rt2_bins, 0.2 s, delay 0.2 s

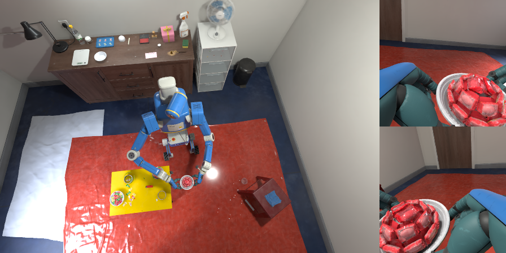R 642 -51 136, 0 77 -64, 100 0 0, 33, tips 14 14 124, 15 80 125, 6 44 72. L 643 50 137, 0 -76 -65, -100 0 0, 33, tips 15 -14 124, 15 -80 125, 6 -44 73. Base. Camera 703 9 1821, -34 8 -94, 21 98 0

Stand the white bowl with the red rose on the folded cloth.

0 128 128 128 128 128 128 173 128 128 128 128 128 128 128 128 128 128 128 128 128 128 128 171 128 128 128 128 128 128 128 128 128 125 163 135
